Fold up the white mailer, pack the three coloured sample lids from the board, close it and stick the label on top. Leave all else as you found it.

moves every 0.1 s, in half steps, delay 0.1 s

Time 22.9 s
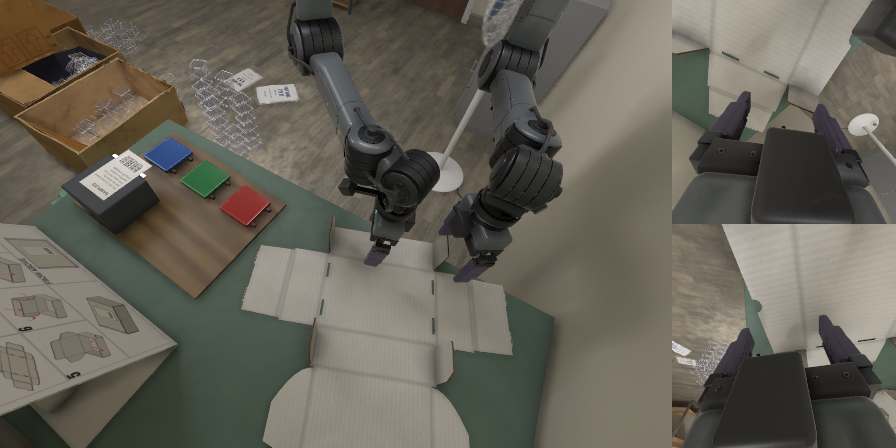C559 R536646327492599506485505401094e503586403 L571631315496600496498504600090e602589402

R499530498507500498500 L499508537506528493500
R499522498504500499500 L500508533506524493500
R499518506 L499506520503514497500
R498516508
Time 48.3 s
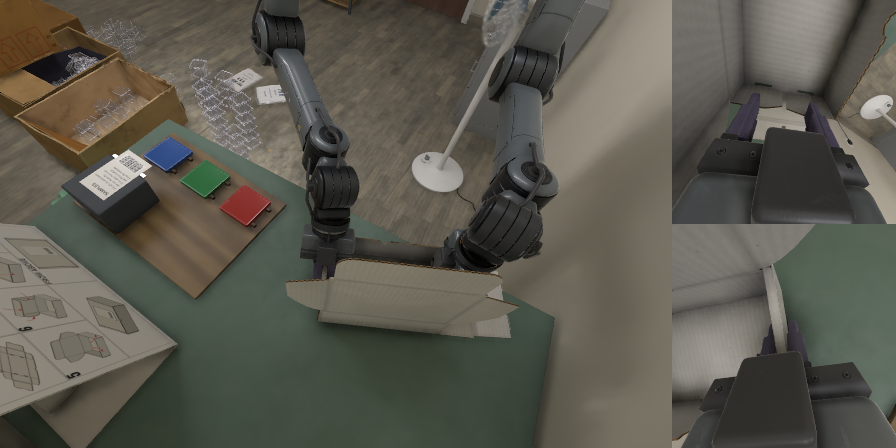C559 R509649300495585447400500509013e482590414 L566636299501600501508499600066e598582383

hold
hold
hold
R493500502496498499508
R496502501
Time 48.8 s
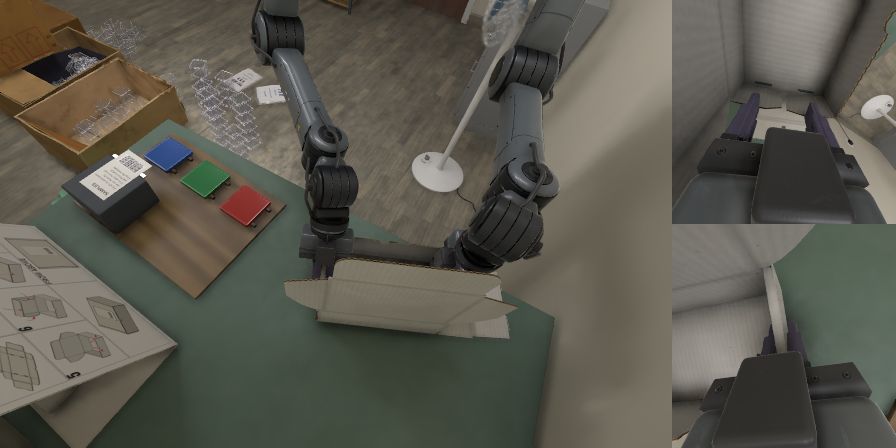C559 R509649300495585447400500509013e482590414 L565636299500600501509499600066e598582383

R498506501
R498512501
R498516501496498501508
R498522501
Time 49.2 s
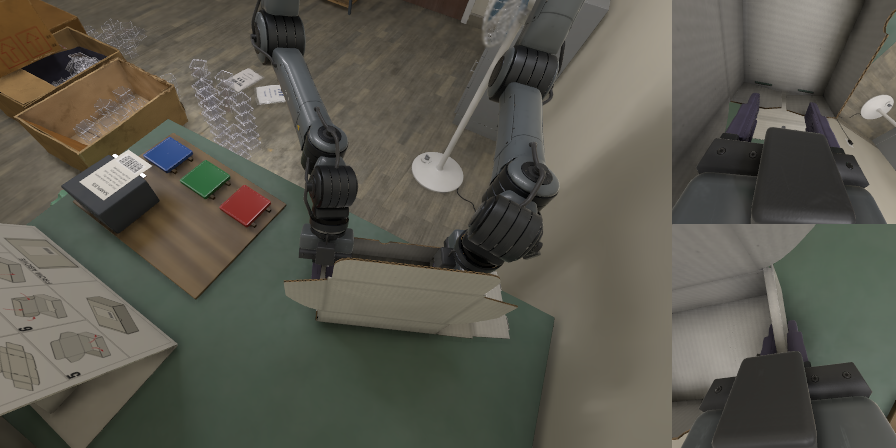C559 R509649300495585447400500509014e482590414 L565636299501600501508499600066e599582383

R498526501
R500530502
R500532502
R500532502496500501508
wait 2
R500534502
R500538502
hold
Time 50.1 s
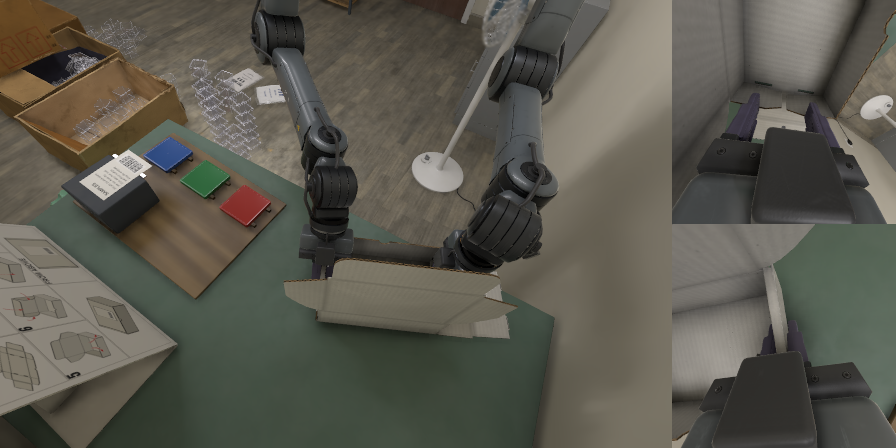C559 R509650300495585447400500509014e482590415 L565636299501600501508499600066e599582383

hold
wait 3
R495526503498498501490
R493516502
R491506504
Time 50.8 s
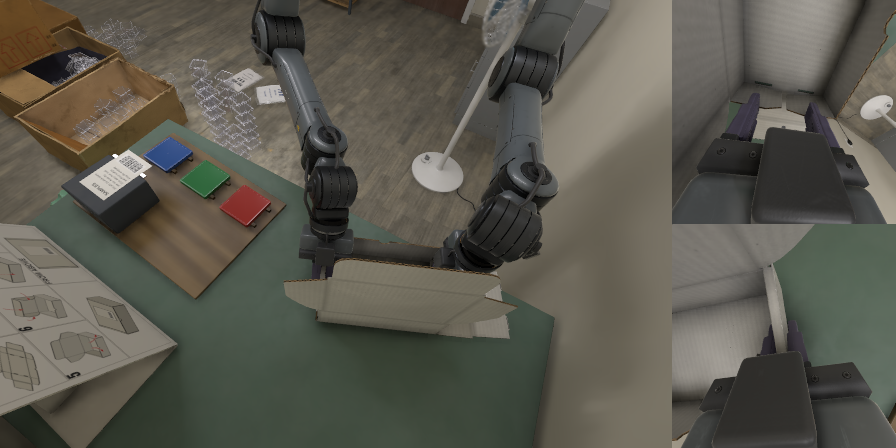C559 R509650300495585448400500509014e482590414 L565636299501600501508499600066e598582383

R487498503
R487496501
hold
hold
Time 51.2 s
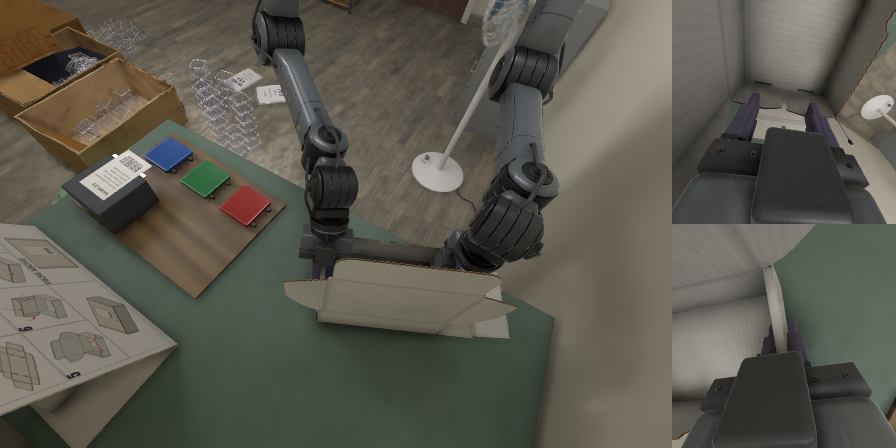C559 R509649300495585448400500509013e482590414 L566636299500600501508499600066e598582383

hold
R493500502494500500508
R498504501
R498508501
R498510501
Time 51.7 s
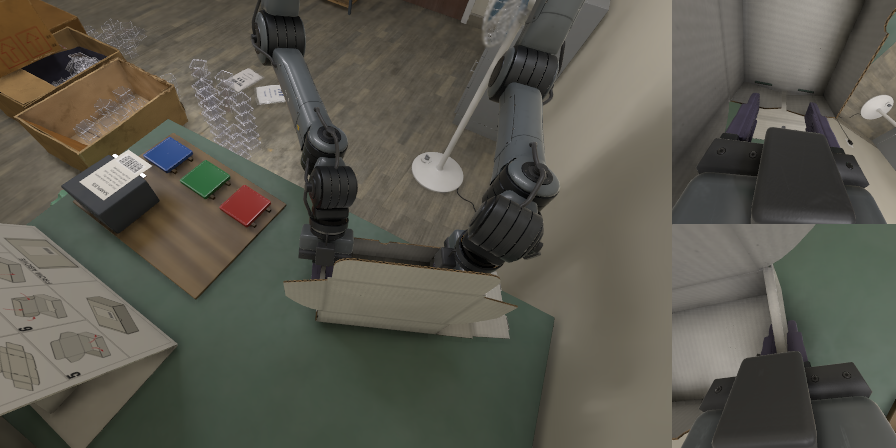C559 R509649300495585448400500509014e482590414 L565636299501600501508499600066e599582383

R498516501494500500508
R498520501
R500526502
R500530502
R499532504
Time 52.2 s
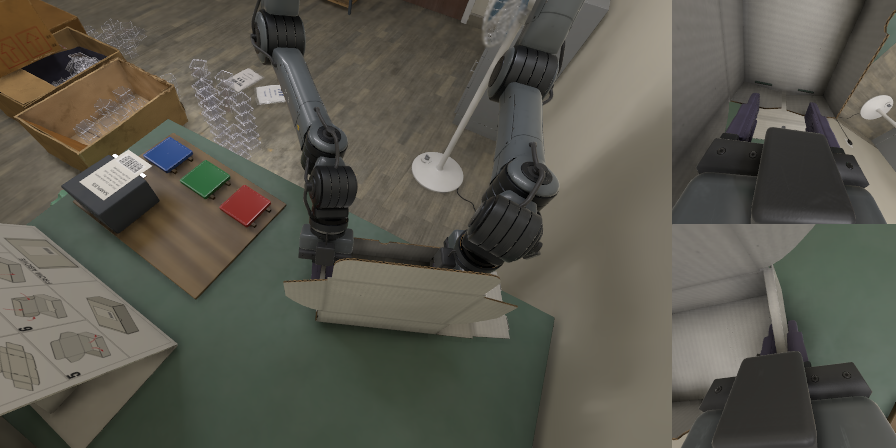C559 R509649300495584447400500509014e482590415 L565636299501600501508499600066e599582383

hold
hold
R499534504
R499538504
hold
R499538504498500501508
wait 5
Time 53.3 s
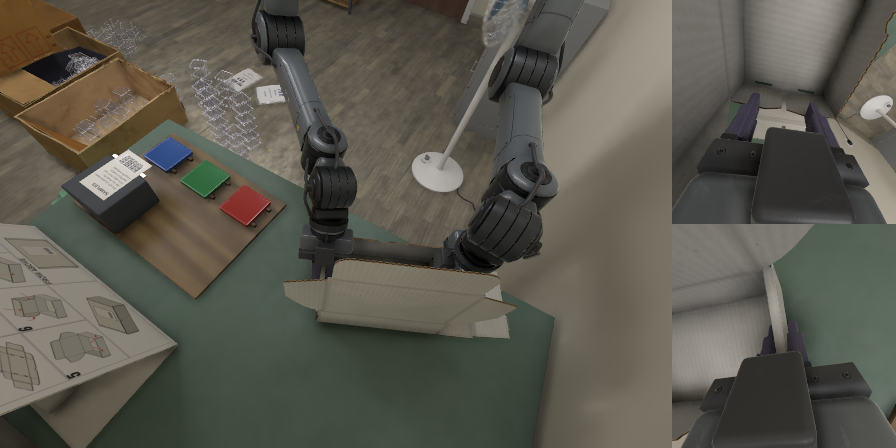C559 R509650300496585447400500509014e483590414 L565636299501600501508499600066e599582383

hold
R500522502496500501490 L503510511505486503500
R500510502 L506494510503472505500
R500508502 L512484509501466504500
L514476502499466504460
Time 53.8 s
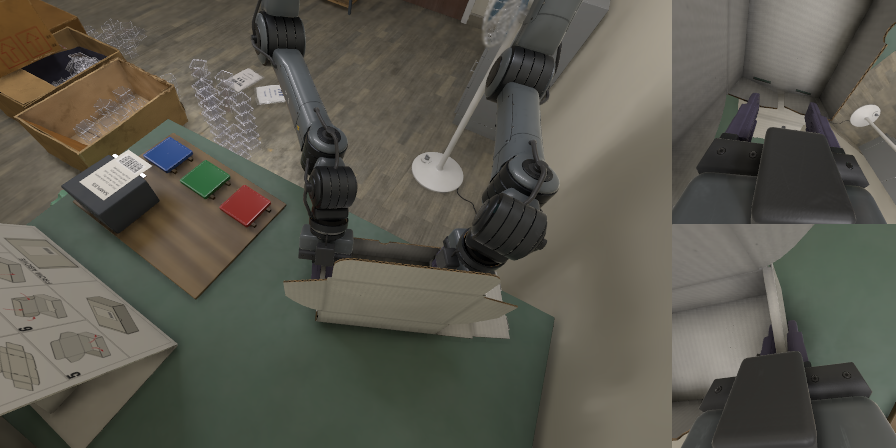C559 R509650300495585447400500509013e482590414 L567634300498600501491499600067e598583385

R500508502 L521482499497466503460
L529492501497466503460
L535500501497466503500
L538502497497466503500
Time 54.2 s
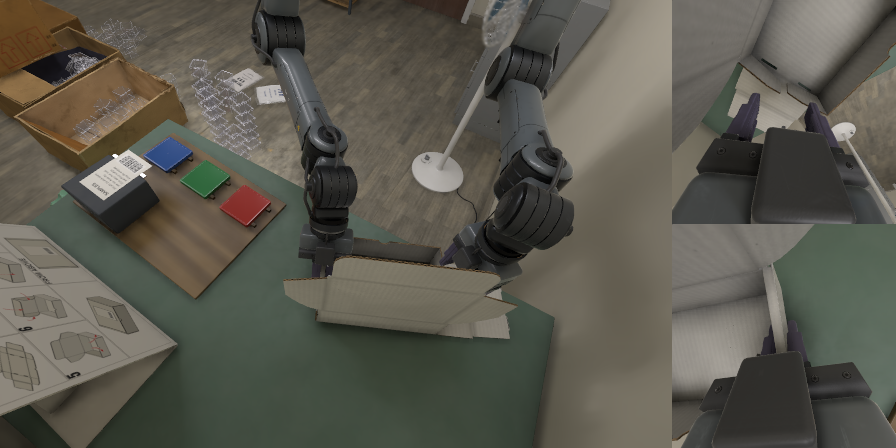C559 R509649300495585447400500509013e482590414 L572631300495600497465501594051e600585388

L541506500497466503460
L541506500495466503463
L541508500495466503500
L541508500495466503500
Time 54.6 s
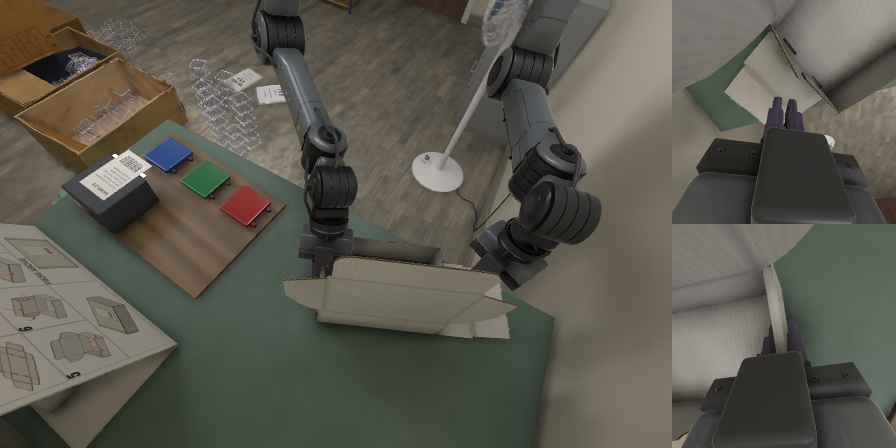C559 R509649300495585447400500509013e482590414 L581632300494600493442502581000e603587392

L542508498497466503500
R500508502496498501500 L540512498497466503500
L538512495495466503500
L538516495495466503500
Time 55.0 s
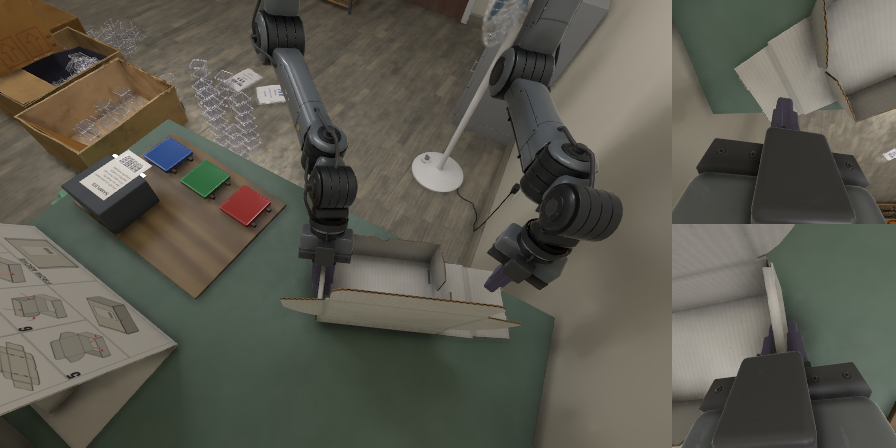C559 R509649300495585447400500509013e482590414 L590634299494599488423503563000e606588395

L537518493497468503500
L537520493498468501500
L537520493496466501500
L535520490495466503500
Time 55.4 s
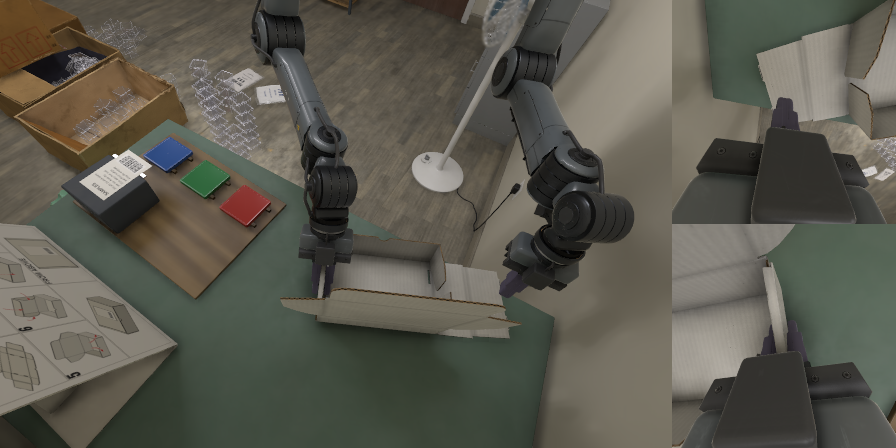C559 R509649300495585447400500509013e482590414 L599638297496599484409503542000e608589396

L535522492497466503500
L535522492497466503500
L537520493495466503500
L533518494495470503500
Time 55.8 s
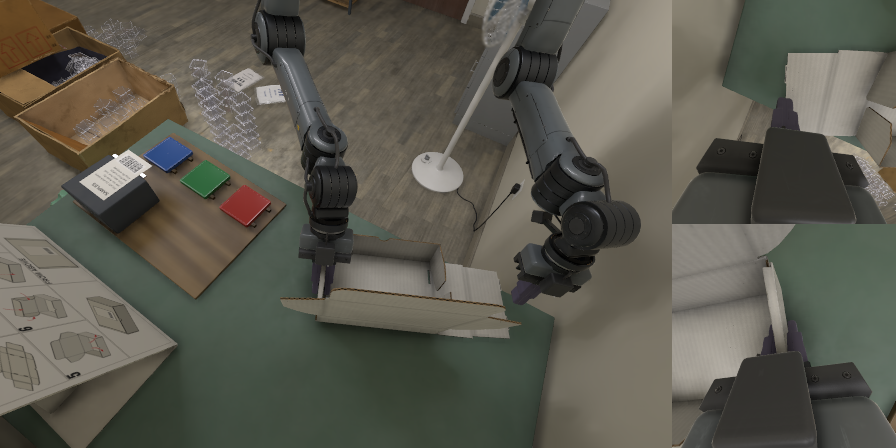C559 R509649300495585447400500509013e482590414 L607642295497598480401501517000e608589396

L519512497498482501500
hold
hold
hold
hold
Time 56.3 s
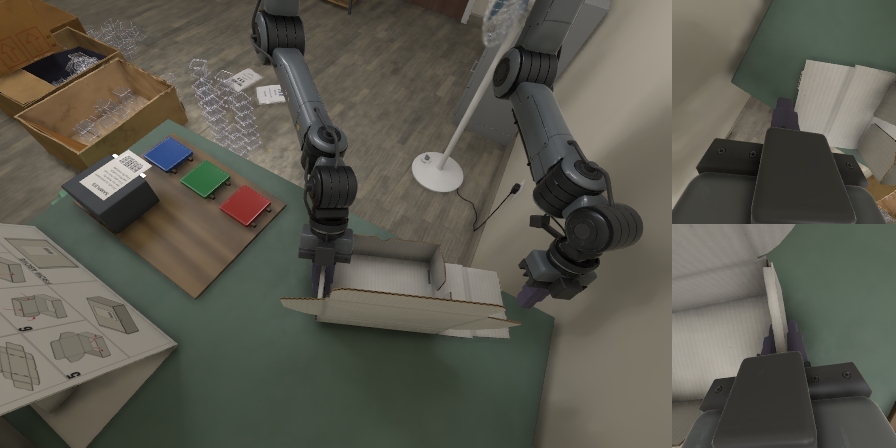C559 R509649300495585447400500509013e482590414 L609644295498598479400500509000e608589396

hold
L500502498
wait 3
R500506502496500501509
hold
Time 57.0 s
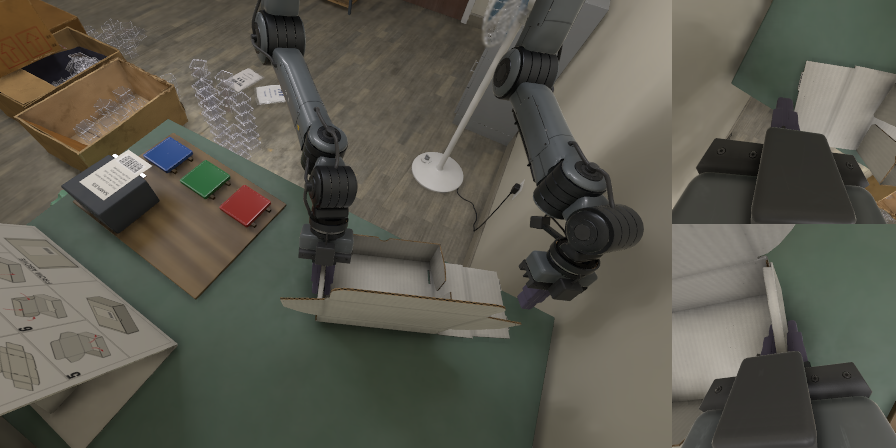C559 R509649300495585447400500509013e482590414 L609644294498598479400500509000e609589396

R500508502
R499514504
R499518504496498501509
R500524506
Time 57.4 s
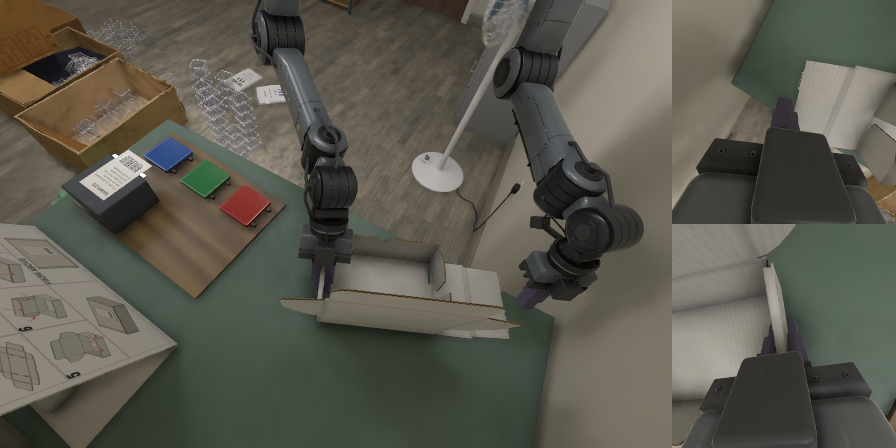C559 R509649300495585448400500509014e482590414 L609644294498598479400500509000e608589396

R500530508
R499536510
R499540510
R499542512
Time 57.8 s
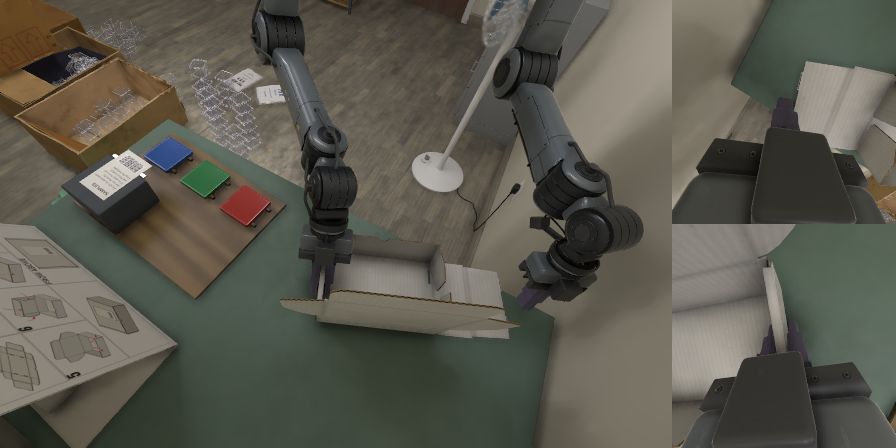C559 R509650300495585448400500509014e483590414 L609644294498598479400500509000e608588396

R499542512496498501509
hold
hold
R499540510
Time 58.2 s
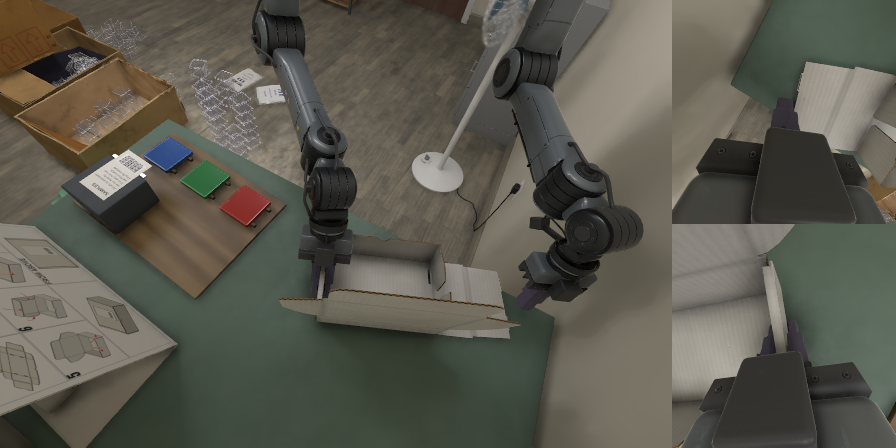C559 R509650300496586448400500509014e483590414 L609644294498598479400500509000e608589396

hold
hold
hold
hold
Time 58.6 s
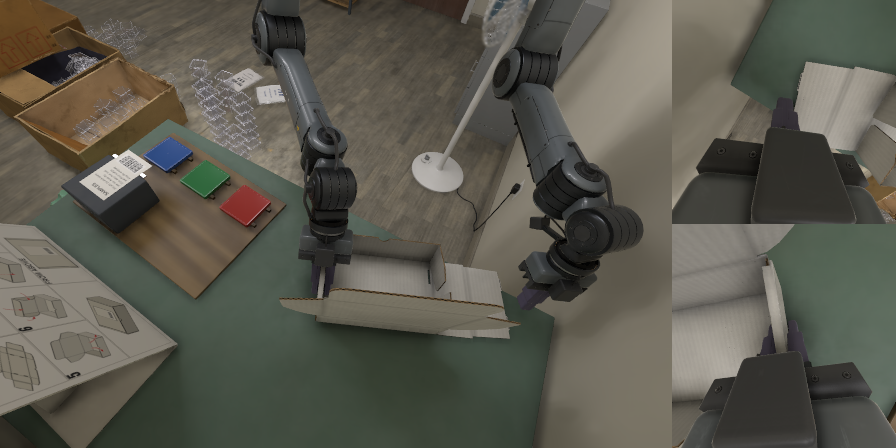C559 R509650301496586449400500509014e483590414 L609644294498598479400500509000e608589396

hold
L490492508502514499500
L479482511503528497500
L474478512503534497500
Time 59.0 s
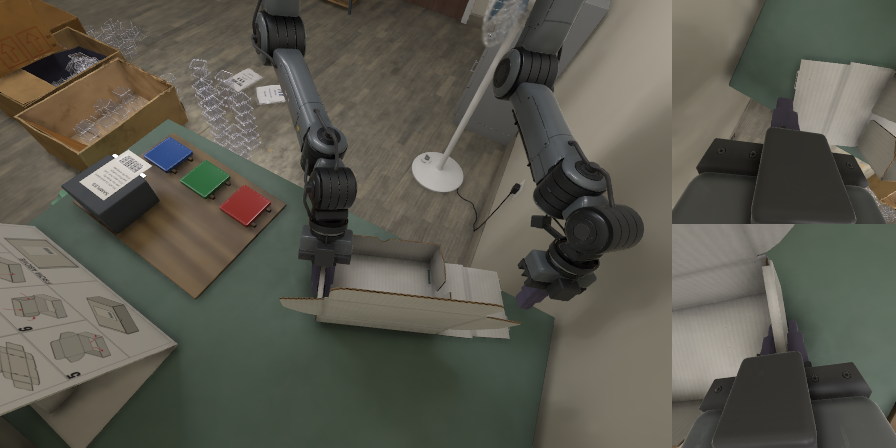C559 R509650301496586449400500509014e483590414 L606642294497598480402501519000e609589396

L474478512505536497500
L473478510505536497500
L475478510505534497540
L474480512505534497540
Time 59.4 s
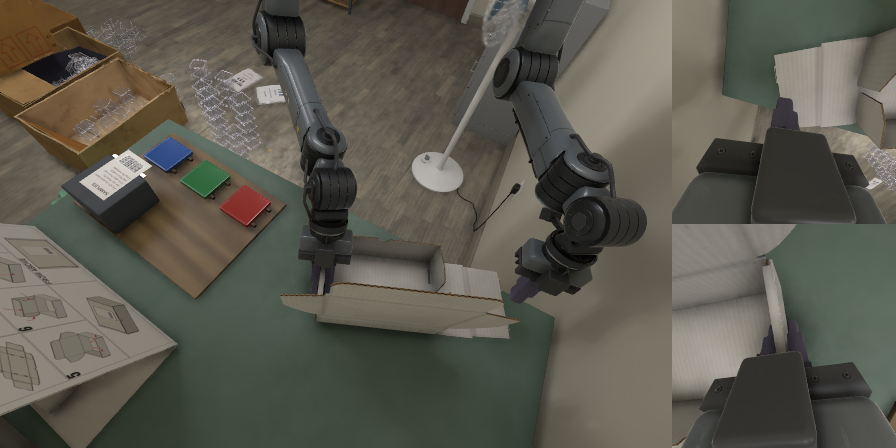C559 R509650301496586449400500509014e483590414 L600637296495599484411502545000e608588395

L474480512505534497540
L474480512505534495540
L475482510505534495540
L473486510505534497535
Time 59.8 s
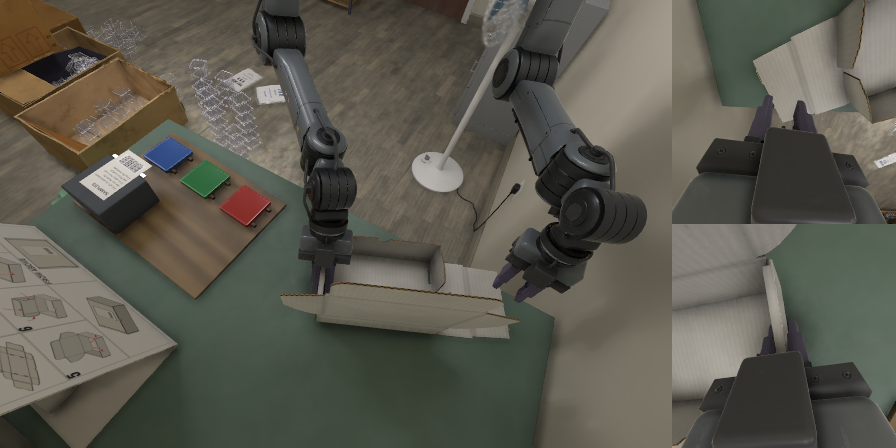C559 R509650301496586449400500509014e483590414 L594632297495599489425503566046e607588393

L471488509505534497500
L469490509505534497500
L469492509505534497500
L469496509503534497500
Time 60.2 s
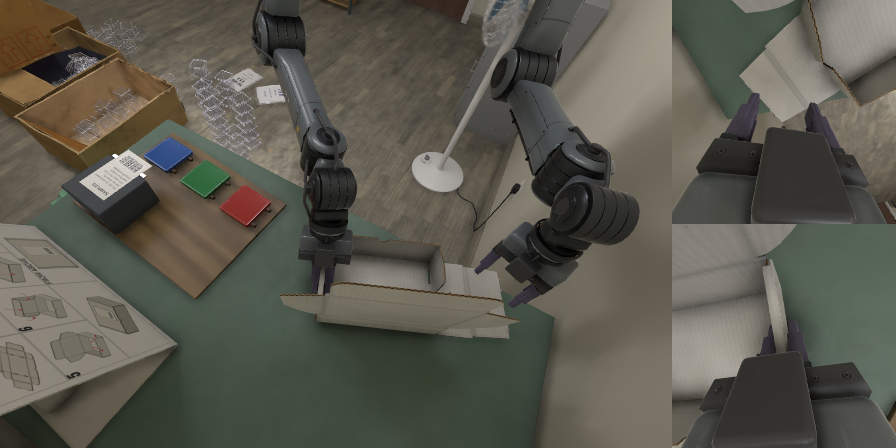C559 R509650301496586449400500509014e483590414 L587629298494600494445502584067e604586391

L467498506503534497500
L467500506505534497500
L467500506505534497500
L467500506505534497500
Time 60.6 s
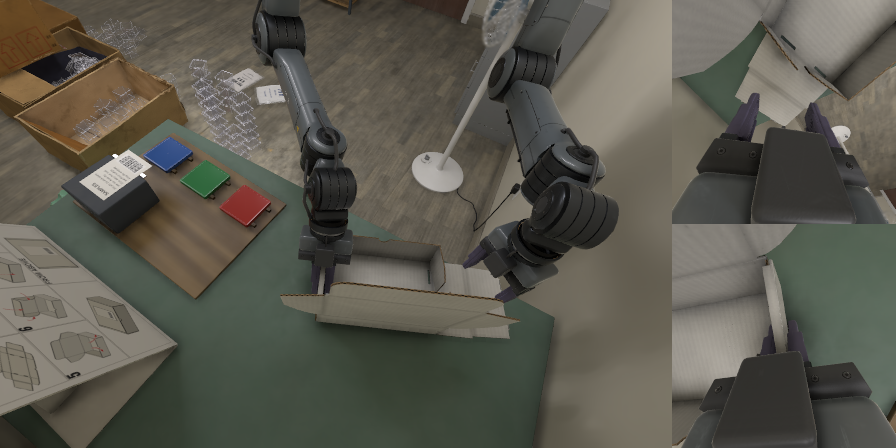C559 R509650301496586449400500509014e483590414 L579629298496600498469501595067e601585388

L467500506505534497500
L467500506505534497500
L467500506503534497500
L471506507503532497500
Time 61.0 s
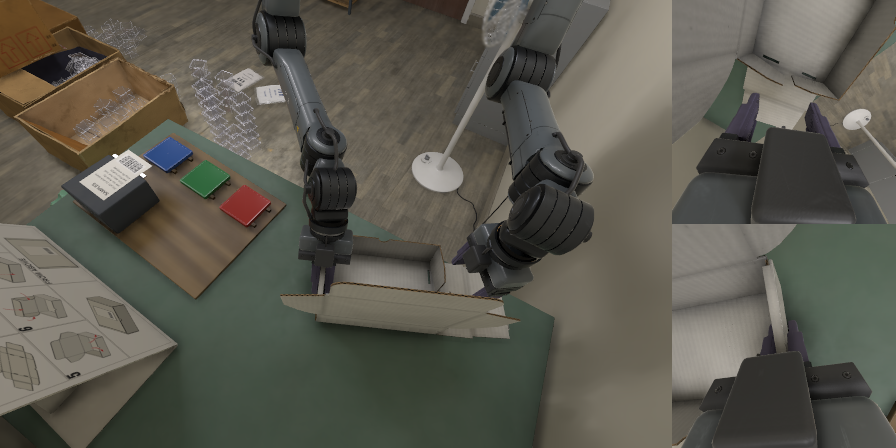C559 R509650301496586449400500509014e483590414 L572628299498600501495499600067e598583384

L476514506505528497500
L480526505502518499500
L484536506
L494532507
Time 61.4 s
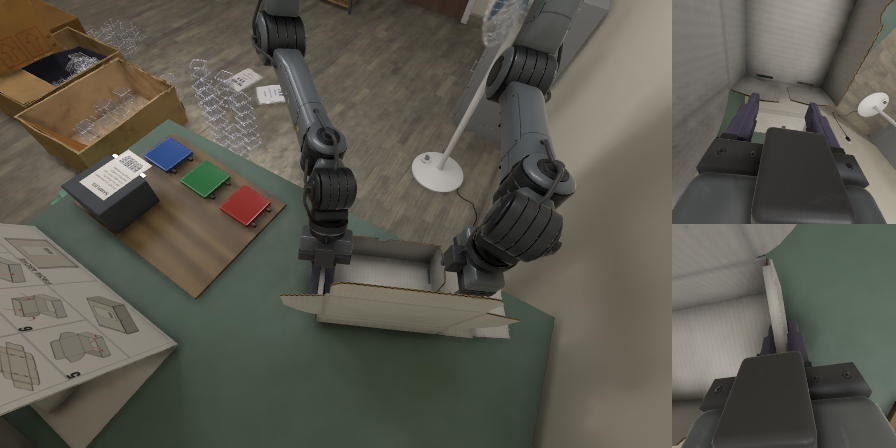C559 R509650301496586449400500509014e483590414 L566634299500600503509497600067e598582382

L499524504
L503520503
L503526505
L503530505
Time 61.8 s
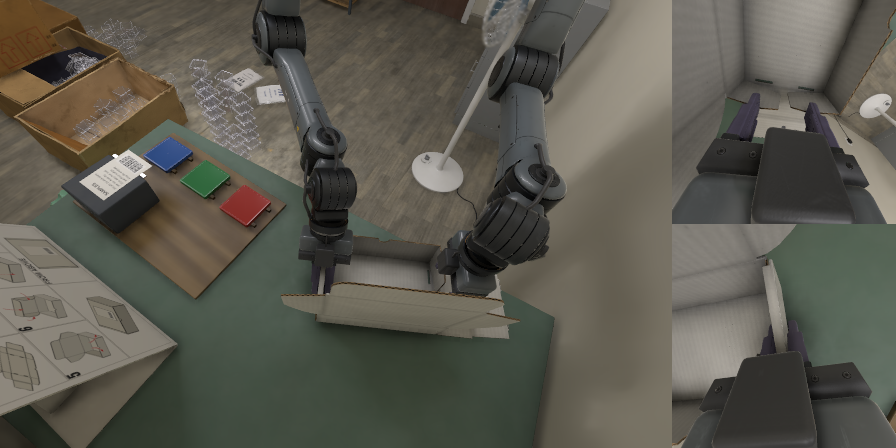C559 R509650301496586449400500509014e483590414 L566635299500600502509498600065e598582382

L502532507
hold
hold
L502530507508500500492
hold
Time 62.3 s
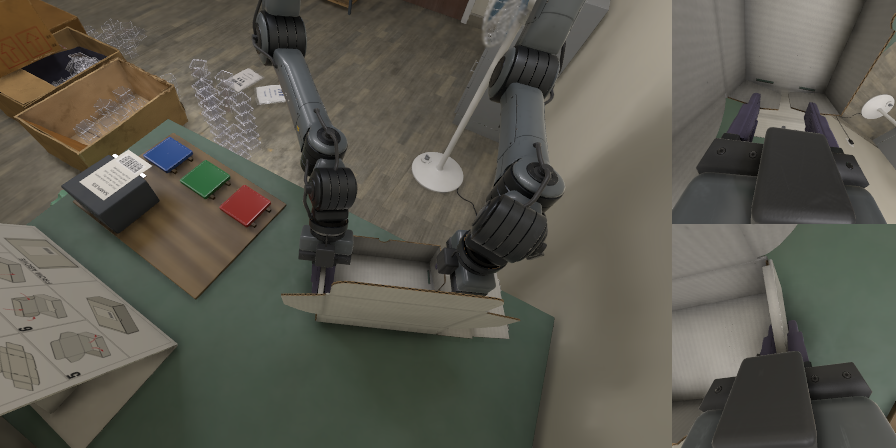C559 R509650301496586449400500509014e483590414 L566635299501600501509499600065e599582382

L502530507506500501500
hold
hold
hold
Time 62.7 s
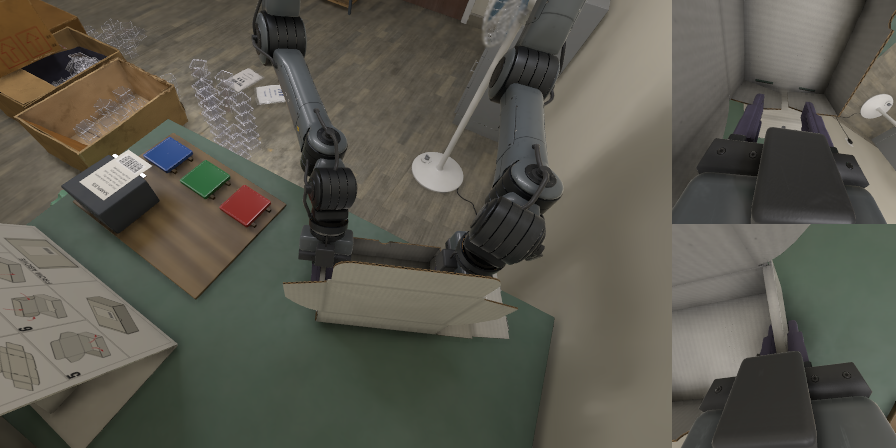C559 R509650301496586449400500509014e483590414 L566636299501600501508499600055e599582382

hold
hold
R498538510491500502490
hold
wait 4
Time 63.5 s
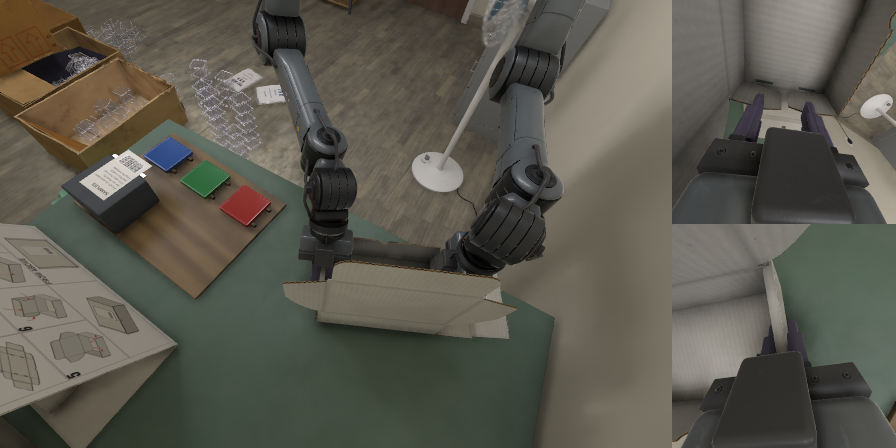C559 R509650301495586449400500509013e483590414 L566636299501600501508499600055e599582382

hold
R499522510 L502508507
R499510510 L502492509
R499506510 L500474508
R498508508 L500464506
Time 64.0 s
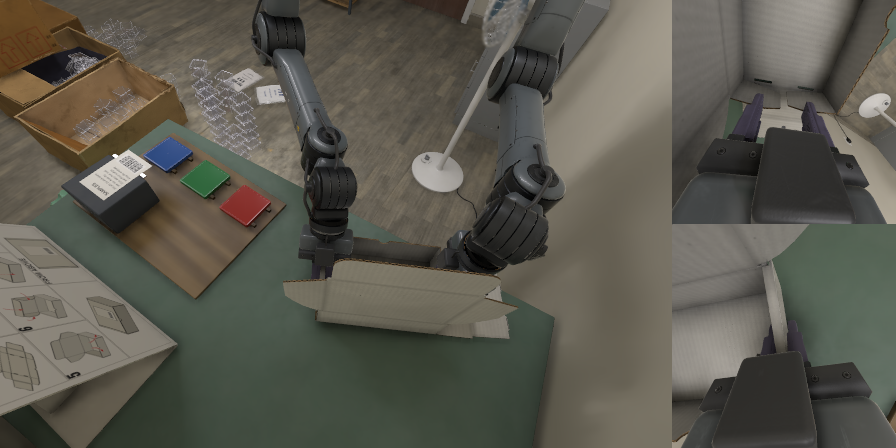C559 R508650301495585448400500509013e482590415 L566633300501600503508497600057e597582382

L500476502
hold
hold
hold
hold
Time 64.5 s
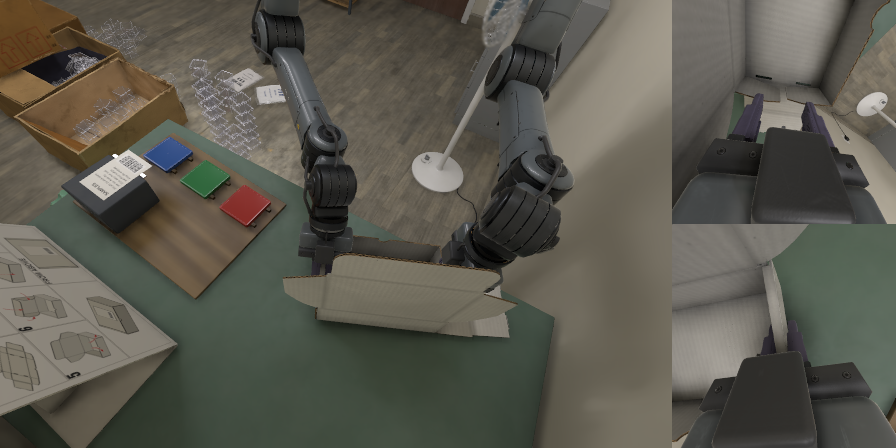C559 R508650301495585447400500509013e482590415 L566630300500600504508496600057e597581382

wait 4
L516504502500486502500
L531506502497472503460
L535506501495466503460
L533504500495466503460
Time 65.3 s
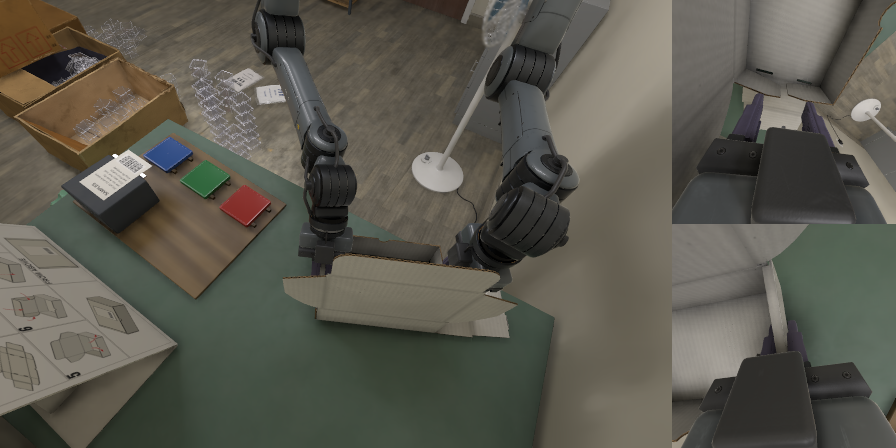C559 R508650301495585448400500509013e482590415 L571631300499600502495498600057e599583385

L535504501497466503500
L536506503497466503460
L535506501495466503472
L533506500495466503500
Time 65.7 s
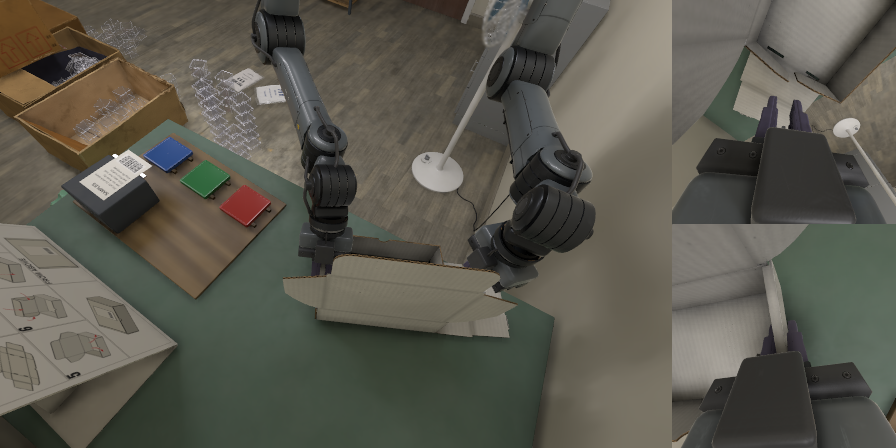C559 R508650301495585448400500509013e482590415 L578631300496600498469501595017e602585389

L533504500497466503500
L535506501497466503500
L535508499495466503500
L533508498495466503500
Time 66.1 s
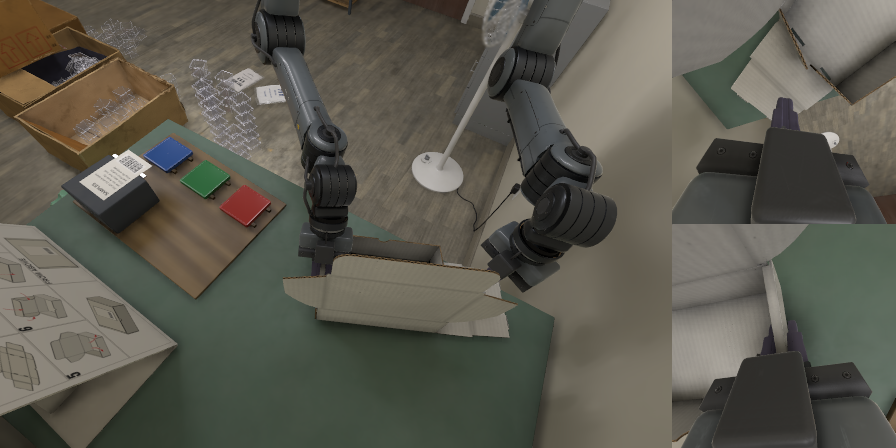C559 R508650301495585448400500509013e482590415 L586632299494600494445502584000e604587392

L532512498497468503500
L532514496497468503500
L531516493495466503500
L531516493495466503500
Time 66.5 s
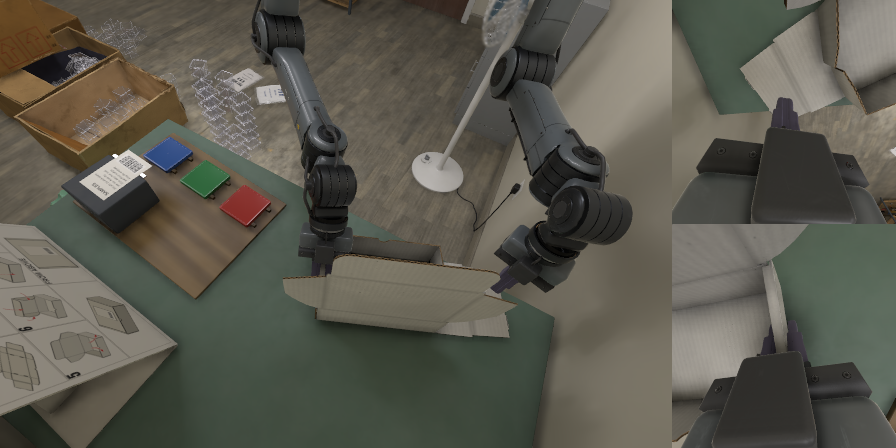C559 R508650301495585448400500509013e482590415 L593634298494599489426503567000e607588394

L530518495497466503500
L531518493497466503500
L531520493495466503500
L531520493495466503500
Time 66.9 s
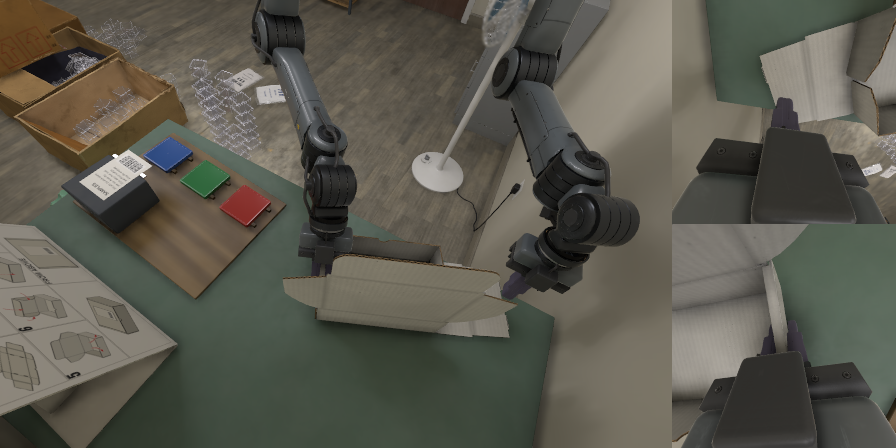C559 R508650301495585448400500509013e482590415 L600638296495599485411502545000e608588395

L531518493497466503500
L531518493497466503500
L529518493495468503500
L526518494496470501500
